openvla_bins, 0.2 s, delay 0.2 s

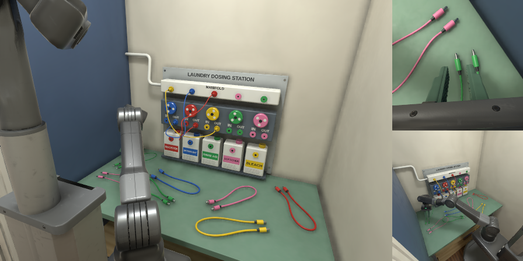R -418 118 1257, -42 91 -4, -68 -28 68, 25. Base. Camera 663, 4 -94 -35

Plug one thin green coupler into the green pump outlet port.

126 137 129 128 128 128 58 128 128 128
